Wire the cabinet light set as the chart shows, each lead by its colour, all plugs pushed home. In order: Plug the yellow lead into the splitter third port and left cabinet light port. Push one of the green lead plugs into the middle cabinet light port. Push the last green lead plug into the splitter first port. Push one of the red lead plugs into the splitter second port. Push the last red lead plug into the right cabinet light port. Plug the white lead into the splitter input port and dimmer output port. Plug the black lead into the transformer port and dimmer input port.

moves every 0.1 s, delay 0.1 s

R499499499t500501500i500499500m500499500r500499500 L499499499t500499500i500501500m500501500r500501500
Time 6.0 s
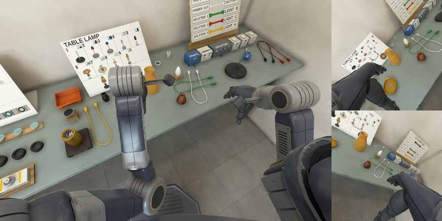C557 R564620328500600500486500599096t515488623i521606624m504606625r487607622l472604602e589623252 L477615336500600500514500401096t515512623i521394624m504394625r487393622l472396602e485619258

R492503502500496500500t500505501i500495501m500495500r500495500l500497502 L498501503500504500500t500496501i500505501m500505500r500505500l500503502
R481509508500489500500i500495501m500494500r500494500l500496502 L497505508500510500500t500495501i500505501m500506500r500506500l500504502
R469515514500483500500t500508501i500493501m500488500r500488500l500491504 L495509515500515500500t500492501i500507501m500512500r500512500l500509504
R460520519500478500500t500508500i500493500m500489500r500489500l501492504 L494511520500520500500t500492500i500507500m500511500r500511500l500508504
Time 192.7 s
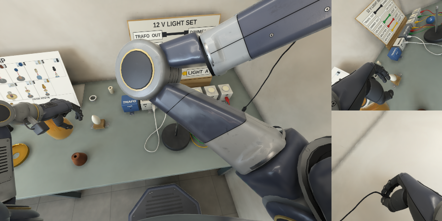C557 R599525334556570545554428544006t515535624i524555625m507557626r490542556l478542551e493547298 L410629319500600499458500409027t514474625i523432625m506432625r490460566l479461559e400619232

R459498504501498498500
R452499506501498498500
R450499507502498498500
R451499507502498499500e489533476
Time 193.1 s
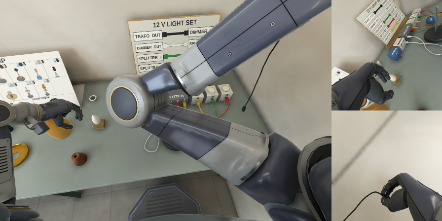C557 R582524336556568547551426544006t515535624i524555625m507557626r490542556l478542551e486561290 L410629319500600499458500409027t514474625i523432625m506432625r490460566l479461559e400619232

R452499506501498499500
R451499504501497499500
R450500502501497499500
R451500500501498499500e498521483
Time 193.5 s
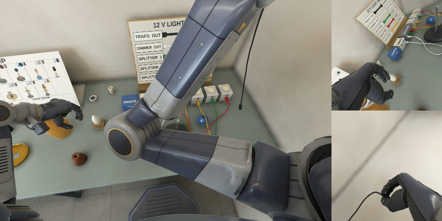C557 R559524339556565551548424544006t515535624i524555625m507557626r490542556l478542551e483575280 L410629319500600499458500409027t514474625i523432625m506432625r490460566l479461559e400619232

R451499497502498499500e498517482
R450499495502498499500e498514482
R451500493501498499500e499511485
R451500492501497499500e499509488
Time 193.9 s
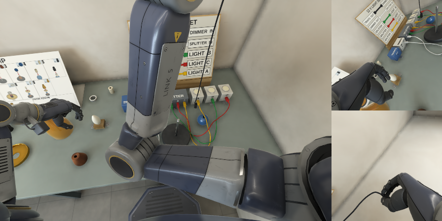C557 R534524339556562555544421543006t515535624i524554625m507557626r490542556l478542551e483585271 L411629319500600499458500409027t514474625i523432625m506432625r490460566l479461559e400619232

R451500492501497499500e499506489
R451500493501498499500e498502489
R452500492501498499500e497499490
R454501490501498499500e497499491
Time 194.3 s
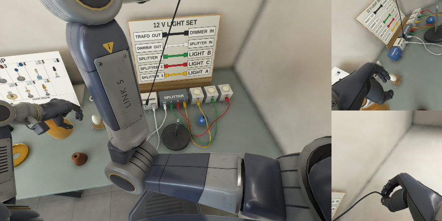C557 R511524336556560558541420543006t515535624i524554625m507557626r490542556l478542551e482586266 L411629319500600499458500409027t514474625i523432625m506432625r490460566l479461559e400619232

R455502489501498499500e497497491
R456503489501498499500e497496491
R458504488501498500500e496494491
R459505487501498500500
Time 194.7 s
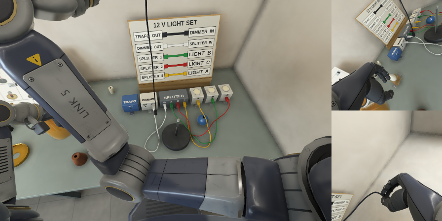C557 R490525332556557560538418543006t515535624i524554625m507557626r490542556l478542551e480585262 L411629319500600499458500409027t514474625i523432625m506432625r490460566l479461559e400619232

R459505486501498499500
R460504485501498499500
R460505485501498500500
R462505486501498500500
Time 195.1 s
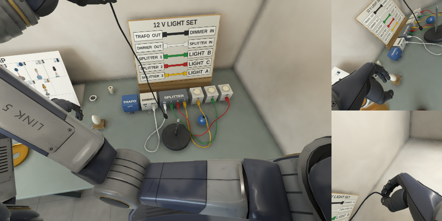C557 R474527327555556563536417542006t515535624i524554625m507557626r490542556l478542551e479582260 L411629319500600499458500409027t514474625i523432625m506432625r490460566l479461559e400619232

R469504489e496485492
R478503492501499500500
R489501495
R497500497
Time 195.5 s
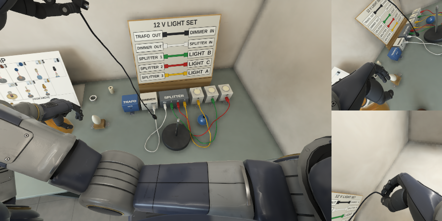C557 R458529322554554565535416541006t515535624i524554625m507557626r490542556l478542551e477575258 L411629319500600499458500409027t514474625i523432625m506432625r490460566l479461559e400619232

hold
hold
R502499499
hold
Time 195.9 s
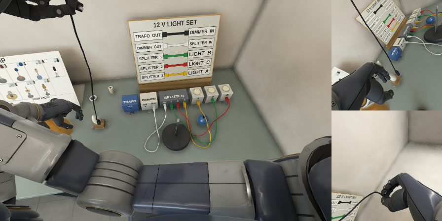C557 R458529322554554565535416541006t515535624i524554625m507557626r490542556l478542551e477575257 L411629319500600499458500409027t514474625i523432625m506432625r490460566l479461559e400619232

hold
hold
hold
R503498499
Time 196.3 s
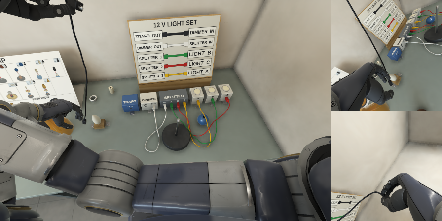C557 R458529322554554565535416541006t515535624i524554625m507557626r490542556l478542551e477575257 L411629319500600499458500409027t514474625i523432625m506432625r490460566l479461559e400619232

hold
hold
hold
hold
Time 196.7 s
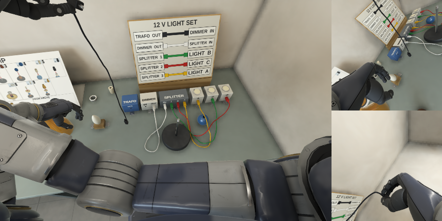C557 R458529322554554565535416541006t515535624i524554625m507557626r490542556l478542551e477575258 L411629319500600499458500409027t514474625i523432625m506432625r490460566l479461559e400619232

hold
hold
hold
hold
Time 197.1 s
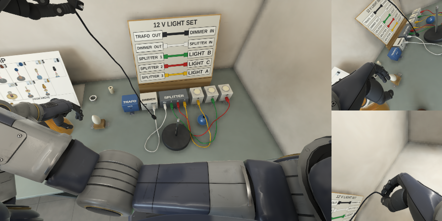C557 R458529322554554565535416541006t515535624i524554625m507557626r490542556l478542551e477575258 L411629319500600499458500409027t514474625i523432625m506432625r490460566l479461559e400619232

hold
hold
hold
hold
